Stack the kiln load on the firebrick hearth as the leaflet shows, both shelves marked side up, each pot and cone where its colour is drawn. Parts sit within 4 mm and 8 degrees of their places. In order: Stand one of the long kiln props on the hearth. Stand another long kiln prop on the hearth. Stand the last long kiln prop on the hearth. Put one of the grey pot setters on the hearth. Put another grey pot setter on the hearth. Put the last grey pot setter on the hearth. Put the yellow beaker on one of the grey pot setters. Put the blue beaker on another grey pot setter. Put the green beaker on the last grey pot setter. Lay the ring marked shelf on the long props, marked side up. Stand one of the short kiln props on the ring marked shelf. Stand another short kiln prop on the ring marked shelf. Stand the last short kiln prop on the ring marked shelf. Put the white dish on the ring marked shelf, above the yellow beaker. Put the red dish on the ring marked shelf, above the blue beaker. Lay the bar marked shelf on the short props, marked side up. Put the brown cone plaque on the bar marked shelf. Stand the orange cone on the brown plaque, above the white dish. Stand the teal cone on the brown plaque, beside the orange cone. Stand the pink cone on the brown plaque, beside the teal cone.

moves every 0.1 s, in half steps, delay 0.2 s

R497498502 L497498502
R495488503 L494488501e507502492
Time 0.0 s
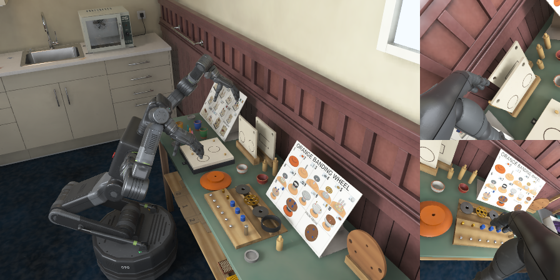C531 R469713580500600500600500496096t515488623i521606624m504606625r487607622l472604602e416723539 L515698685500600500400500505096t515512623i521394624m504394625r487393622l472396602e460698741

R490472503499500498500e496478500 L489470502499500498500e513498486
R488450503500500496500e494460501 L486448504500500496500e513486479
R489438502e498452504 L489436504e509476472
R495438503e501448506 L493436504e504470467
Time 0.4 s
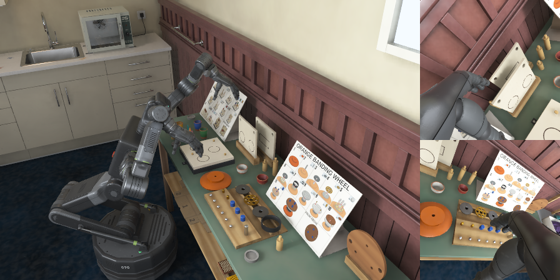C531 R468709581501600500600499496096t515488623i521606624m504606625r487607622l472604602e416722539 L514694685501600500400501505096t515512623i521394624m504394625r487393622l472396602e461698739

R501448502e503452505 L501450502e502470471
R504454502e500456504 L504458502e499470478
R504460502e500460504 L505464501e497472479
R504466502498500501500e502466503 L505468501501500502500e500478477
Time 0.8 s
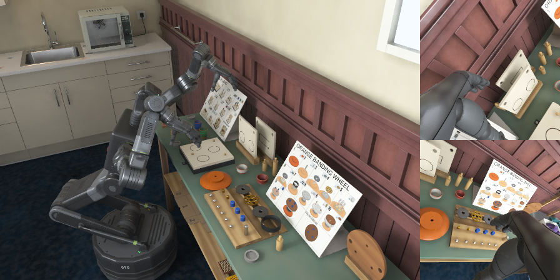C531 R467698580502600500600498496096t515488623i521606624m504606625r487607622l472604602e415711540 L513682685502600500400502505096t515512623i521394624m504394625r487393622l472396602e461692734

R505476501499500503500e496470500 L505480501499500503500e503486482
R505490501 L505494501e506498490
R504500502 L505504501
L504506502
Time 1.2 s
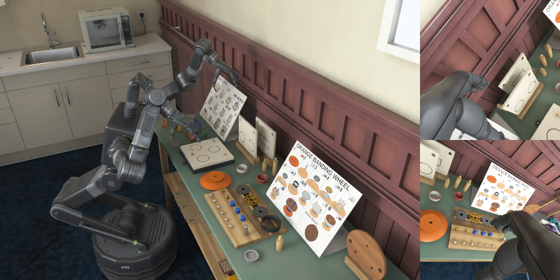C531 R469692580500600500600500496096t515488623i521606624m504606625r487607622l472604602e415704541 L514677685500600500400500505096t515512623i521394624m504394625r487393622l472396602e461687730

L499496503500500500500
hold
hold
hold
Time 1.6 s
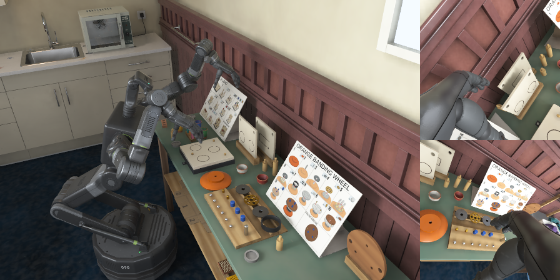C531 R470693580500600500600500496096t515488623i521606624m504606625r487607622l472604602e415704541 L515678685500600500400500505096t515512623i521394624m504394625r487393622l472396602e462688730

Li501500500r500508501l500501501
Li502500500m501500500r500538496l502520507
Li502500500m502500500r502563471l505552498
Lr502554450l507563471
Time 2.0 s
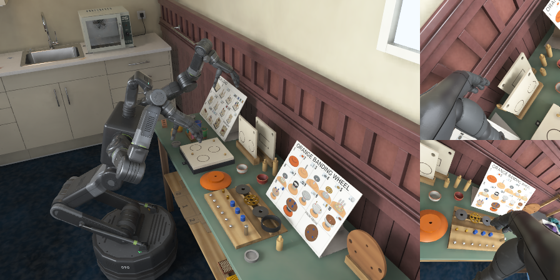C531 R469693580500600500600500496096t515488623i521606624m504606625r487607622l472604602e415704541 L515678685500600500400500505096t515512623i522395624m504394625r487398622l472397603e461688730

Lr502527451l505542452
Lr501505472
Ll500500482
hold
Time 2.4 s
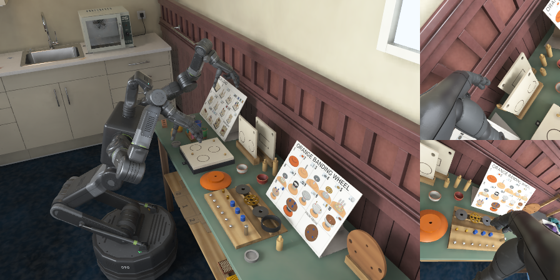C531 R469693580500600500600500496096t515488623i521606624m504606625r487607622l472604602e415704541 L515678685500600500400500505096t515512623i523394624m506394625r489460572l479463570e461688730

Lr500500499l501500498
Ri501500500r500492501l500499501
Ri502500500m501500500r500462496l502480507 Ll500499499
Rm502500500r502437471l505448498
Ri502500500m502500500r502446450l507437471
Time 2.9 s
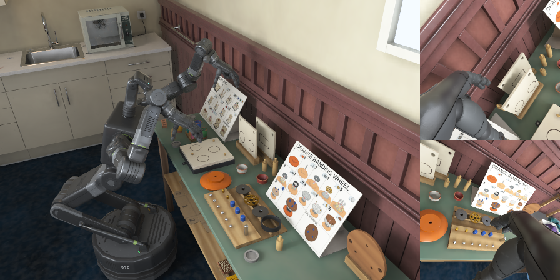C531 R469693580500600500600500496096t515488623i521606624m504606625r487605622l472604602e415704541 L515678685500600500400500505096t515512623i523394624m506394625r490460566l479462560e461688730

Rr502473451l505458452
Rr501495472l502486464
Rl500500482
hold
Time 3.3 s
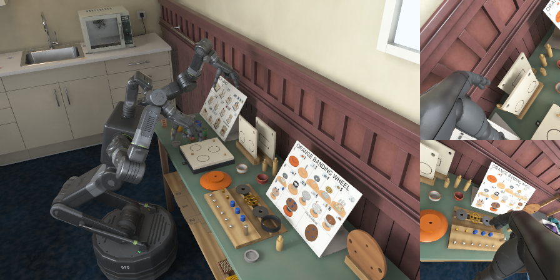C531 R469693580500600500600500496096t515488623i524605624m506606625r489540576l479538579e415704541 L515678685500600500400500505096t515512623i523394624m506394625r490460566l478461560e461688730

Rr500500499l500501497 B500497504
Rl501501499 B500489515
Rl501501499 B501477531
B502465546
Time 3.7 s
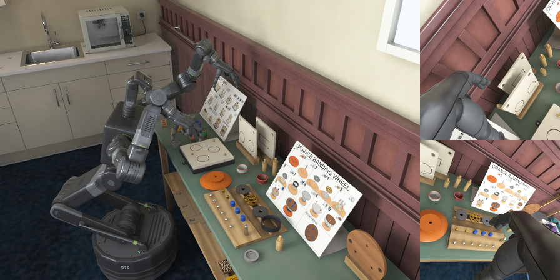C531 R469693581500600500600500496096t515488623i524605624m506606625r490540567l478538561e415704541 L515678686500600500400500504096t515512623i523394624m506394625r490460566l478461560e461688730

B504456558
B504449567
B505446572
B505447571
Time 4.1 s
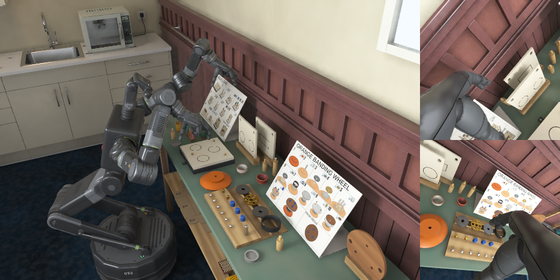C531 R480693581501600500600499508096t515488623i524605624m506606625r490540566l479539560e431704535 L512678691500600500400500492096t515512623i523394624m506394625r490460566l478461560e454688728

B505451566
B503458557
B502466546
B501478531
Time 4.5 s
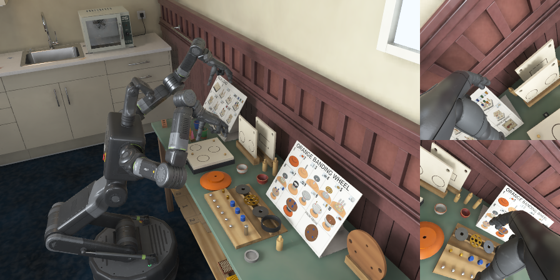C531 R498693584500600500596500528096t515488623i524605624m506606625r490540566l479539560e459704529 L507678697500600500404500472096t515512623i523394624m506394625r490460566l478461560e442688723

B501490514
hold
hold
hold
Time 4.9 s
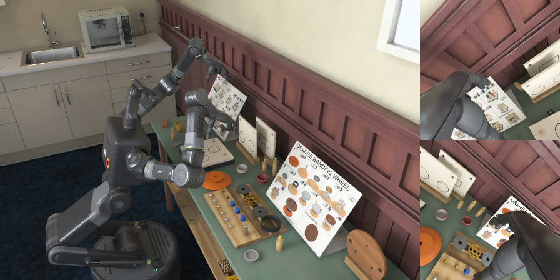C531 R506693587500600500593500538096t515488623i524605624m506606625r490540566l479539560e473703529 L504678701500600500407500463096t515512623i523394624m506394625r490460566l478461560e436688721

hold
hold
hold
hold
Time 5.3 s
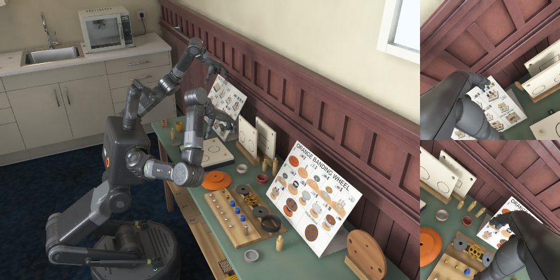C531 R505693588501600500593500537096t515488623i524605624m506606625r490540566l479539560e472704529 L504678702500600500407500463096t515512623i523394624m506394625r490460566l478461560e437688720

hold
hold
hold
R515504517t500502501i500495501m500498500e499494503 L512514505500502500500t500498501i501505501m500502500e502504503
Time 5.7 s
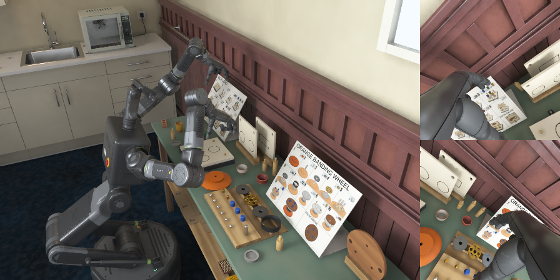C531 R506693587500600500593500537096t515488623i524605624m506606625r490540566l479539560e472704529 L504678702500600500407500463096t515512623i523394624m506394625r490460566l478461560e437688720

R534514534t500507501i500489501m500492500e500486507 L528534509502506499500t500493501i501511501m500508500e503512512
R556526556497502499500t500511501i500486501m500488500e511482519 L545558513506514499500t500489501i500514501m500512500e497520523
R566534570495502499500t500512501i500488500m500488500e526488536 L552570514511524498500t500488501i500512500m500512500e497524530
R574540575494502497500t500512500i500489500m500488500e535496544 L555574514515530498500t500488500i500511500m500512500e498530524
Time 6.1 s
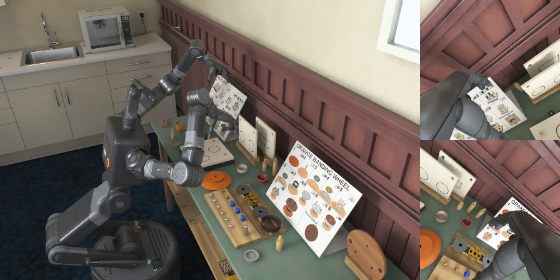C531 R509694590500600500593500537096t515490624i524600625m506604625r490540566l479539560e472702529 L506681702500600500407500464096t515510624i524400625m506397625r490460566l478461560e437689721

R578546570494502497500t500512500i500489500m500488500 L554576513515534498500t500488500i500511500m500512500
R582552561493504495500t500512500i500489500m500488500 L551576512515536498500t500488500i500512500m500512500
R585556555493504495500t500512500i500489500m500488500 L550574510517536497500t500488500i500512500m500512500
R587558546493504495500t500511500i500495500m500489500 L548574511517536497500t500489500i500505500m500511500
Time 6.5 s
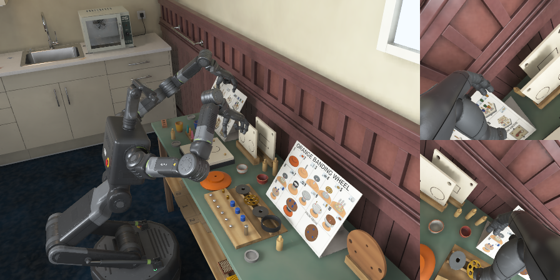C531 R523702603501600496593501536065t515506624i524584626m506588625r490540566l479539560e478700537 L518695705502600509402503483065t515494624i524416626m506412625r490460566l478461560e437694726

R588560539494504497500t500508500i500496500m500495500 L548574511517536497500t500492500i500504500m500505500
R589564529493504495500t500503500i500498500m500496500 L548576511515536498500t500497500m500504500
R590566524493504495500t500499500m500499500 L548576511515536498500t500501500m500501500
R590568515493504495500t500507499i499495499m500494499r500501498l500500499 L548578511515534498500t500493499i500505499m500505499r500500499l501500499
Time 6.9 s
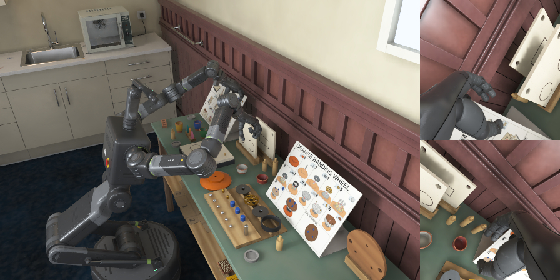C531 R541714613503599490594501533040t515519625i524575626m506574625r490540566l479539560e485703547 L528710708506598520400505508040t515481625i524426626m506426625r490460566l478461560e440704728

R590570508493504495500t500502500i500499500m500499500r500501500 L546578512517534497500t500498500i500500499m501500500r500499500l501500500
R588572500493502495500t500501500 L545578511516536495500t500499500i500499500
R587572494494502497500i500502500r500500501 L544578512514536496500
R581570488494502497500i500501500 L541578511512530497500
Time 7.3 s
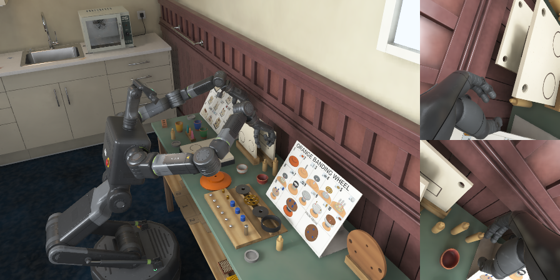C531 R559728616504599485595501531032t515523624i523570625m506571625r490540565l479539559e490707556 L539726710513595528405503532032t515477624i524430625m506429625r490460566l479461559e443713727

R570566485495502496500 L537574511512524497500
R551556484498502497500 L527562507508516498500e513522479
R531542486 L516546504504508500500
R512520493 L504522502
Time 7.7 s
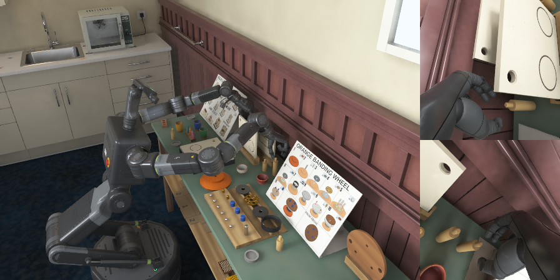C531 R576742614505598480595501530036t515521624i524572625m506572625r490540566l479539559e493713564 L548742712520592533414501551036t515479624i524427625m507427625r490459566l479461560e446721723

R502506499
L496498500
hold
hold
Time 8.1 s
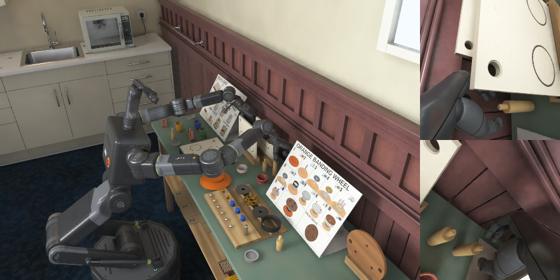C531 R580748612506598480596500529036t515521624i524572625m506572625r490540566l479539559e494716565 L551748713522591534416499554036t515479624i524427625m507427625r490459566l479461560e447723722

hold
hold
R494494501 L494494501
R494492501
hold
